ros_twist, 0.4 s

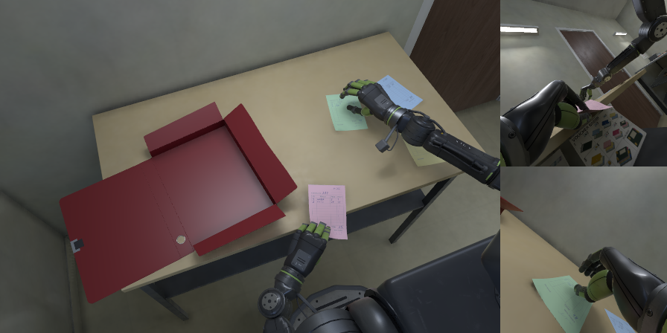R 629 -179 39, 68 24 -69, 64 24 73, 26, tips 15 26 125, 21 67 125, 4 67 125, -12 68 122, -28 70 109. L 300 50 4, 51 -69 -51, -30 41 -86, 0, tips 15 -38 125, 17 -52 126, 6 -43 75, -10 -40 66, -21 -39 60. Base. Camera 48 313 904, 48 -15 -86, -35 -94 -4

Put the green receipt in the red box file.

right_twist: {linear: {x: 0.000, y: 0.000, z: 0.000}, angular: {x: 0.00, y: 0.00, z: 0.00}}
right_gripper: {position: 0.026}
right_thumb: {thumb_x: 0.000, thumb_y: 0.000, thumb_z: 0.000}
right_index: {index_x: 0.000, index_y: 0.000, index_z: 0.000}
right_middle: {middle_x: 0.000, middle_y: 0.000, middle_z: 0.000}
right_ring: {ring_x: 0.000, ring_y: 0.000, ring_z: 0.000}
right_little: {little_x: 0.000, little_y: 0.000, little_z: 0.000}
left_twist: {linear: {x: 0.001, y: 0.002, z: 0.009}, angular: {x: 0.00, y: 0.00, z: 0.00}}
left_gripper: {position: 0.000}
left_thumb: {thumb_x: -0.001, thumb_y: -0.011, thumb_z: -0.001}
left_index: {index_x: 0.000, index_y: 0.000, index_z: 0.000}
left_middle: {middle_x: 0.000, middle_y: 0.000, middle_z: 0.000}
left_ring: {ring_x: 0.000, ring_y: 0.000, ring_z: 0.000}
left_little: {little_x: 0.000, little_y: 0.000, little_z: 0.000}
cmd_vel: {linear: {x: 0.000, y: 0.000}, angular: {z: 0.000}}
